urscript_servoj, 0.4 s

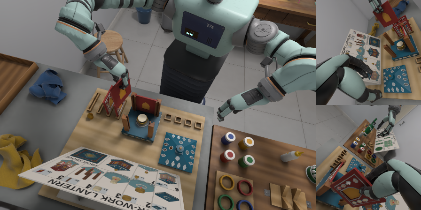R joints 101 56 -64 76 153 -93 -19, 558 -108 1086, 0 3 -100, -1 100 3, 3, tips 12 31 105, 18 47 106, 3 47 105. L joints 76 83 -32 113 127 -92 40, 484 233 1104, 0 0 -100, -77 64 0, 39, tips 12 -14 105, 18 -65 106, 3 -65 106. Torso joints 195. Base. Camera 807 140 1543, -46 -20 -87, -50 86 7
servoj([1.7647, 0.9845, -1.1176, 1.3217, 2.6740, -1.6200, -0.3320]) # right
rq_move(246) # right
set_thumb([0.012, 0.031, 0.105]) # right
set_index([0.018, 0.047, 0.106]) # right
set_middle([0.003, 0.047, 0.105]) # right
servoj([1.3341, 1.4548, -0.5646, 1.9739, 2.2122, -1.6077, 0.6977]) # left
rq_move(132) # left
set_thumb([0.012, -0.014, 0.105]) # left
set_index([0.018, -0.065, 0.106]) # left
set_middle([0.003, -0.065, 0.106]) # left
set_torso([0.195])
set_base([0.000, 0.000, 0.0000])

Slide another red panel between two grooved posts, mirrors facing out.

servoj([1.7380, 0.8339, -1.0203, 1.1705, 2.7641, -1.8603, -0.4237]) # right
rq_move(255) # right
set_thumb([0.012, 0.035, 0.104]) # right
set_index([0.017, 0.044, 0.105]) # right
set_middle([0.004, 0.046, 0.105]) # right
servoj([1.3337, 1.4560, -0.5636, 1.9754, 2.2130, -1.6067, 0.6980]) # left
set_thumb([0.012, -0.013, 0.105]) # left
set_base([0.000, 0.000, -0.0001])
